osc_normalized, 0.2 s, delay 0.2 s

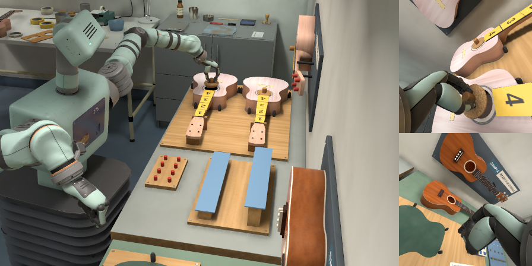R 382 -432 287, 0 0 -100, 97 -25 0, 0, tips 17 37 67, 15 39 104, 5 37 62. L 243 815 107, 0 0 -100, -74 -68 0, 12, tips 12 -26 104, 21 -50 105, 6 -51 105. Base. Camera 819 -1078 934, -28 83 -49, 95 32 2

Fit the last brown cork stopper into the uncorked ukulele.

[0.000, 0.000, 0.000, 0.000, 0.000, 0.000, 1.00, 0.000, 0.000, 0.000, 0.000, 0.000, 0.000, 0.000, 0.000, 0.000, 0.003, -0.009, -0.018, 0.000, 0.000, 0.000, 1.00, 0.000, 0.000, 0.000, 0.000, 0.000, 0.000, 0.000, 0.000, 0.000, 0.000, 0.000, 0.000]
